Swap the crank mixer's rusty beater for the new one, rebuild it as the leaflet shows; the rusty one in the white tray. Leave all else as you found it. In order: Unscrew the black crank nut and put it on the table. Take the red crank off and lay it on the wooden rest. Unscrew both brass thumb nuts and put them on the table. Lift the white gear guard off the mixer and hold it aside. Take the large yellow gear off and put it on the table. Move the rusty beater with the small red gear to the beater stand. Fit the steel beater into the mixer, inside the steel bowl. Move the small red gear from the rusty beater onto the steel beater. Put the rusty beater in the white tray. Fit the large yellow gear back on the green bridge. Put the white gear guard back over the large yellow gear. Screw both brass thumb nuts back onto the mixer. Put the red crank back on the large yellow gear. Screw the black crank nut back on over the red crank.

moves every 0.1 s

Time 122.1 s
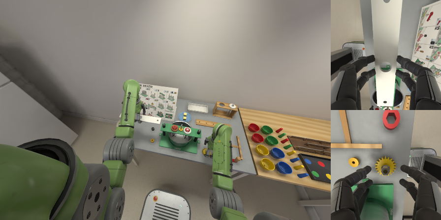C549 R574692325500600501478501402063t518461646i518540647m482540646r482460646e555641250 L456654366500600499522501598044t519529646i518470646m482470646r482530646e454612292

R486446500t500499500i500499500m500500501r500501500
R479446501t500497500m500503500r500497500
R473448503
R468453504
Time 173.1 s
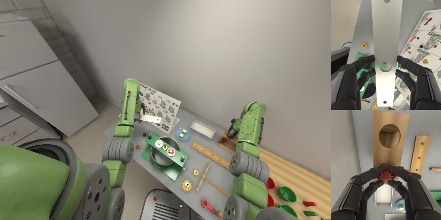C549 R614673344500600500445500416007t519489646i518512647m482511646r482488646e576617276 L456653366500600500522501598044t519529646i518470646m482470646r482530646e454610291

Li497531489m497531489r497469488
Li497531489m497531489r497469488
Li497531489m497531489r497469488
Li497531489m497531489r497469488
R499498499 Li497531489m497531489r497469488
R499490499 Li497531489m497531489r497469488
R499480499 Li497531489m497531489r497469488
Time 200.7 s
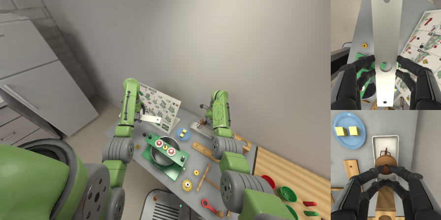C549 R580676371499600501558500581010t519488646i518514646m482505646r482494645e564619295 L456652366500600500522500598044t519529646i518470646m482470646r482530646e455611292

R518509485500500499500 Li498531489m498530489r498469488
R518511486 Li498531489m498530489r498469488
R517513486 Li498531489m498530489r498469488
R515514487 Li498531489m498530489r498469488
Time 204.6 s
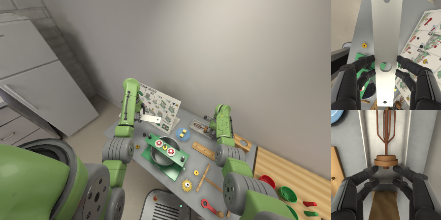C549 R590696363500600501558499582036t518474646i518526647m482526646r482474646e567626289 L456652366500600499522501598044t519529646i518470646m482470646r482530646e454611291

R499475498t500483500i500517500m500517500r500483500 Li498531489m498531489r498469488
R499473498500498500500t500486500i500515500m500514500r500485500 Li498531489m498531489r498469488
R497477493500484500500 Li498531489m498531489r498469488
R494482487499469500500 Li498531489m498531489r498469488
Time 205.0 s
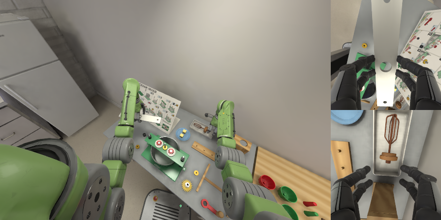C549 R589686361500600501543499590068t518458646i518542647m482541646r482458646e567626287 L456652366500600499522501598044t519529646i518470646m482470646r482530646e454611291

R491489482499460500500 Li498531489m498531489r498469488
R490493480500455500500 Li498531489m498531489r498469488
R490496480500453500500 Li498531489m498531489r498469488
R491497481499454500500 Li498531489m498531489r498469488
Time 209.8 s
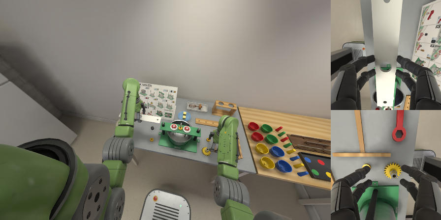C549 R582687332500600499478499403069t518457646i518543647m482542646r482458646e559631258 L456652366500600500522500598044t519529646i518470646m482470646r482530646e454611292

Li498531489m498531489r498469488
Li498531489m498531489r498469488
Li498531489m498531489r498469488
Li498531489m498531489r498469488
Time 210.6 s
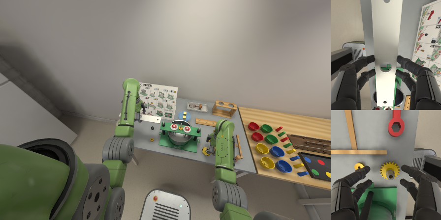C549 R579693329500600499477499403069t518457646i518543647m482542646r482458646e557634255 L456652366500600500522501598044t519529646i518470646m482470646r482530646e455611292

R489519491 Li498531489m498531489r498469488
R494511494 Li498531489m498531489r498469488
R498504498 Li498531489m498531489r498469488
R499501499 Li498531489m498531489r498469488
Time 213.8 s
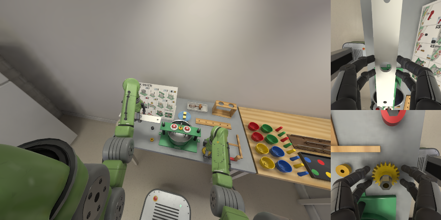C549 R575705327500600500477500403068t518458646i518542647m482541646r482458646e556638252 L456652366500600500522500598044t519529646i518470646m482470646r482530646e455611292

Rt500512500i500488500m500488500r500512500 Li498531488m498531489r498469488
Rt500512500i500488500m500488500r500512500 Li498531488m498531489r498469488
Rt500501500i500498500m500498500r500502500 Li498531489m498531489r498469488
Rt500507498i500489497m500487497r500511497 Li498531489m498531489r498469488
Rt500514496i500478494m500477493r500521494 Li498531489m498531489r498469488
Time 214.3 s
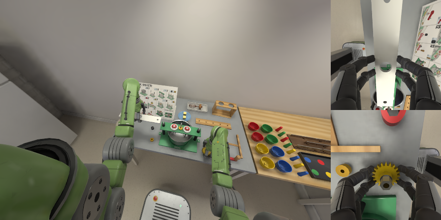C549 R575705327500600500477500403051t518467647i518534647m482533647r482467646e556638252 L456652366500600500522501598044t519529646i518470646m482470646r482530646e455611292

Rt500518495i500474492m500472491r500527492 Li498531489m498531489r498469488
Rm500474492 Li498531489m498531489r498469488
Li498531489m498531489r498469488
Li498531489m498531489r498469488
Li498531489m498531489r498469488
Li498531489m498531489r498469488
R500495499 Li498531489m498531489r498469488
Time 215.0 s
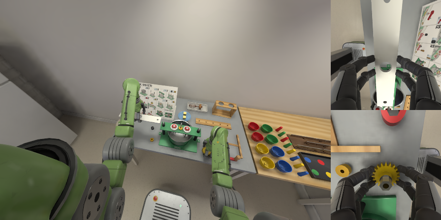C549 R575705327500600500477500403048t518469646i518533646m482531646r482467646e556638252 L456652366500600500522501598044t519529646i518470646m482470646r482530646e455611292

R500485499 Li498531489m498531489r498469488
R499471499 Li498531489m498531489r498469488
R496457499 Li498531489m498531489r498469488
R491447499 Li498531489m498531489r498469488
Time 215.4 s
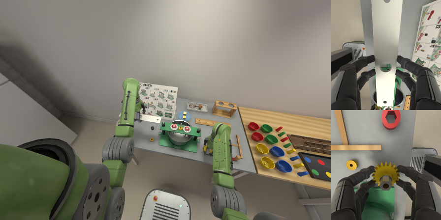C549 R575693327500600500477500403048t518469646i518533646m482532646r482467646e555635252 L456652366500600499522501598044t519529646i518470646m482470646r482530646e454611292

R483442499 Li498531489m498531489r498469488
R475442501 Li498531489m498531489r498469488
R467446503 Li498531489m498531489r498469488
R461451507 Li498531489m498531489r498469488
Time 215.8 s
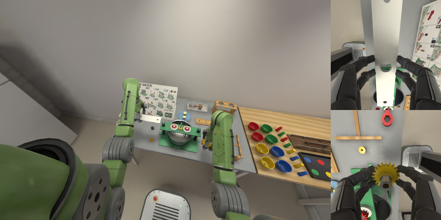C549 R564669328500600500477501403048t518469646i518533646m482532646r482467646e553626253 L456652366500600499522501598044t519529646i518470646m482470646r482530646e455611292

R457456513 Li498531489m498531489r498469488
R454461520 Li498531489m498531489r498469488
R454468528 Li498531489m498531489r498469488
R455476534 Li498531489m498531489r498469488
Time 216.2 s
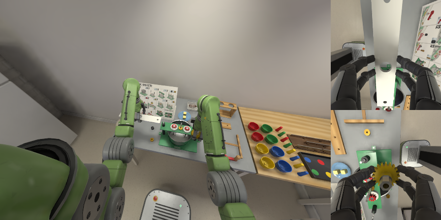C549 R545652337501600500477500403048t518469646i518533646m482531646r482467646e548615264 L456652366500600500522500598044t519529646i518470646m482470646r482530646e455611292

R458484540 Li498531489m498531489r498469488
R463493540 Li498531489m498531489r498469488
R473502532 Li498531489m498531489r498469488
R484509521 Li498531489m498531489r498469488
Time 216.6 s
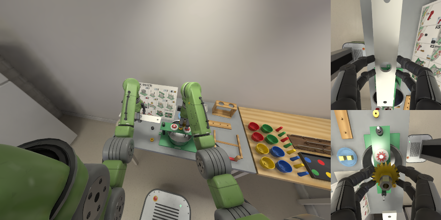C549 R529649353501600498477499403048t518469646i518533646m482531646r482467646e542610281 L456653366500600500522501598044t519529646i518470646m482470646r482530646e455611291

R494510509 Li498531489m498531489r498469488
R500508500 Li498531489m498531489r498469488
R502504498 Li498531489m498531489r498469488
Re501482494 Li498531489m498531489r498469488
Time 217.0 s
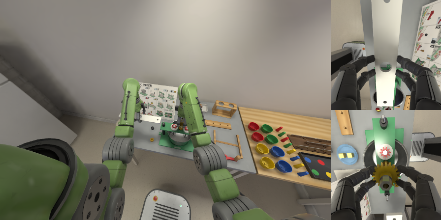C549 R527653356500600499477499403048t518469646i518533646m482531646r482467646e540613283 L456652366500600500522500598044t519529646i518470646m482470646r482530646e455611292

R501500499 Li498531489m498531489r498469488
Re502481494 Li498531489m498531489r498469488
Li498531489m498531489r498469488
Li498531489m498531489r498469488
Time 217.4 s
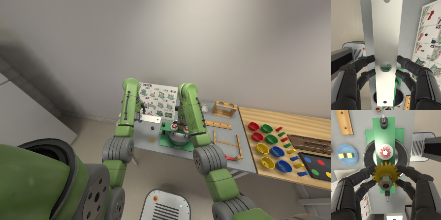C549 R527653356500600500477500403048t518469646i518533646m482531646r482467646e541613283 L456652366500600499522501598044t519529646i518470646m482470646r482530646e455611292

Li498531489m498531489r498469488
Li498531489m498531489r498469488
Li498531489m498531489r498469488
Li498531489m498531489r498469488
Li498531489m498531489r498469488
Li498531489m498531489r498469488
Li498531489m498531489r498469488
Li498531489m498531489r498469488
Li498531489m498531489r498469488
Li498531489m498531489r498469488
R501499498 Li498531489m498531489r498469488
Li498531489m498531489r498469488
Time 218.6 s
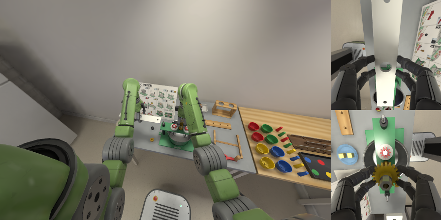C549 R527653356500600500477500403048t518469646i518533646m482531646r482467646e541613283 L456652366500600499522501598044t519529646i518470646m482470646r482530646e455611292

Li498531489m498531489r498469488
Li498531489m498531489r498469488
Li498531489m498531489r498469488
R501500498501499500500 Li498531489m498531489r498469488
R501503498501498500500 Li498531489m498531489r498469488
R501505498500498500500 Li498531489m498531489r498469488
R501504498 Li498531489m498531489r498469488
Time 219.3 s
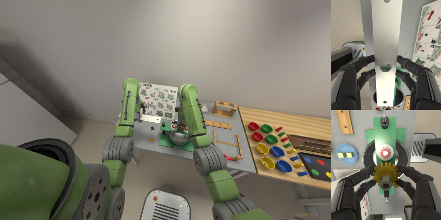C549 R527655356500600500479500402048t518469646i518533646m482531646r482467646e541614282 L456652366500600500522501598044t519529646i518470646m482470646r482530646e455611292

R501504499 Li498531489m498531489r498469488
R501505499 Li498531489m498531489r498469488
R500504498 Li498531489m498531489r498469488
R500504498 Li498531489m498531489r498469488
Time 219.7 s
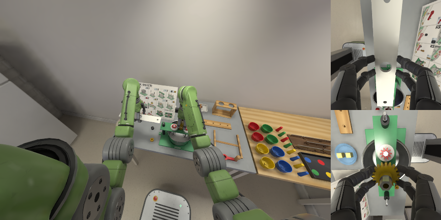C549 R527657356500600500479500402048t518469646i518533646m482531646r482467646e541616282 L456652366500600499522501598044t519529646i518470646m482470646r482530646e455611292

R500504498 Li498531489m498531489r498469488
R501504498 Li498531489m498531489r498469488
R501504499 Li498531489m498531489r498469488
R501504499 Li498531489m498531489r498469488
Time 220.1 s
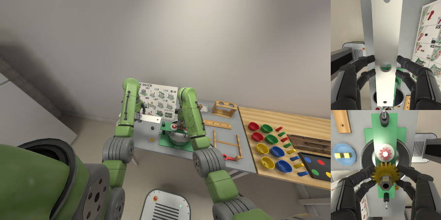C549 R527659356500600500479500402048t518469646i518533646m482531646r482467646e541617282 L456652366500600500522501598044t519529646i518470646m482470646r482530646e455611292

R501504498 Li498531489m498531489r498469488
R501504498 Li498531489m498531489r498469488
R501504498 Li498531489m498531489r498469488
R501504499 Li498531489m498531489r498469488
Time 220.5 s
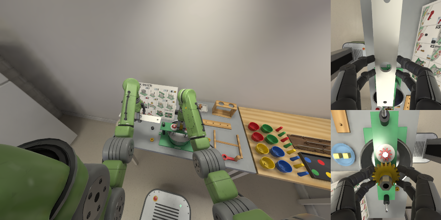C549 R527662356500600500479500402048t518469646i518533646m482531646r482467646e541619282 L456652366500600500522501598044t519529646i518470646m482470646r482530646e455611292

R500505499 Li498531489m498531489r498469488
R500504498 Li498531489m498531489r498469488
R501504498 Li498531489m498531489r498469488
R501504498 Li498531489m498531489r498469488
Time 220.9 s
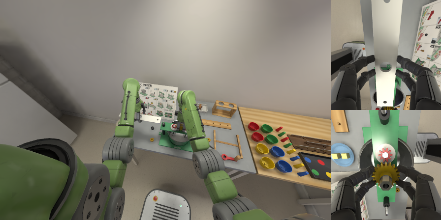C549 R527664356500600500479500402048t518469646i518533646m482531646r482467646e541620281 L456652366500600499522501598044t519529646i518470646m482470646r482530646e455611292

R501504499 Li498531489m498531489r498469488
R501504499 Li498531489m498531489r498469488
R501504499 Li498531489m498531489r498469488
R500504498 Li498531489m498531489r498469488
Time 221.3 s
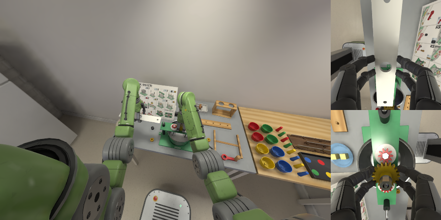C549 R527666356500600500479500402048t518469646i518533646m482531646r482467646e541621281 L456652366500600500522501598044t519529646i518470646m482470646r482530646e455611292

R500504498 Li498531489m498531489r498469488
R501504498 Li498531489m498531489r498469488
R501504499 Li498531489m498531489r498469488
R501504499 Li498531489m498531489r498469488
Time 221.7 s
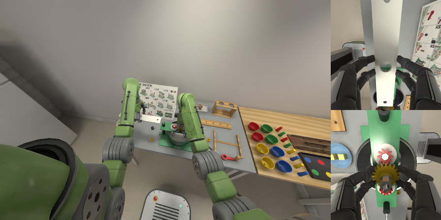C549 R527669356500600500479500402048t518469646i518533646m482531646r482467646e541622281 L456652366500600500522501598044t519529646i518470646m482470646r482530646e455611292

R500502498 Li498531489m498531489r498469488
R500500498 Li498531489m498531489r498469488
Li498531489m498531489r498469488
Li498531489m498531489r498469488
R501501499t500515496i500479495m500479495r500523494 Li498531489m498531489r498469488
R501499499t500506499i500491499m500491499r500510499 Li498531489m498531489r498469488
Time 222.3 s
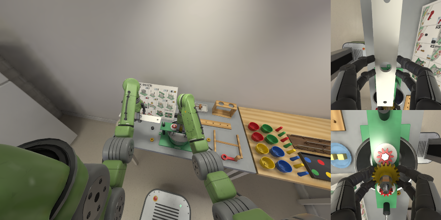C549 R527669356500600500479500402048t518469646i518533646m482532646r482467646e541623281 L456652366500600500522500598044t519529646i518470646m482470646r482530646e455611292

R501498498t500499500i500500501m500500501r500499500 Li498531489m498531489r498469488
R501498498t500499500i500501500m500501500 Li498531489m498531489r498469488
Rt500498500i500501500m500501500r500498500 Li498531489m498531489r498469488
Rt500498500i500502499m500502499r500498500 Li498531489m498531489r498469488
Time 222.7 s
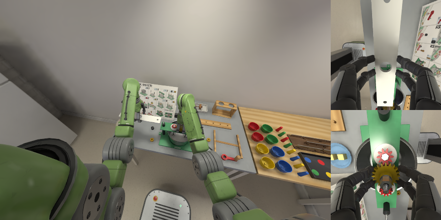C549 R527669355500600500479500402053t518466646i518535647m482534647r482465646e541622281 L456652366500600499522501598044t519529646i518470646m482470646r482530646e455611292

Rt500496500i500504500m500504500r500496500 Li498531489m498531489r498469488
Rt500492500i500508500m500508500r500492500 Li498531489m498531489r498469488
Ri500506500r500494500 Li498531489m498531489r498469488
R501499499i500504500 Li498531489m498531489r498469488
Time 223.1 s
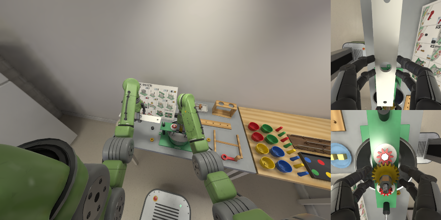C549 R527669356500600500479500402067t518458646i518541647m482541647r482459646e541622281 L456652366500600500522501598044t519529646i518470646m482470646r482530646e455611292

Li498531489m498531489r498469488
Li498531489m498531489r498469488
Li498531489m498531489r498469488
Li498531489m498531489r498469488
Li498531489m498531489r498469488
Li498531489m498531489r498469488
Li498531489m498531489r498469488
Rt500502500i500498500m500499500r500501500 Li498531489m498531489r498469488
R501491499t500505500i500494500m500494500r500506500 Li498531489m498531489r498469488
R504482498t500501500i500499500m500499500r500501500 Li498531489m498531489r498469488
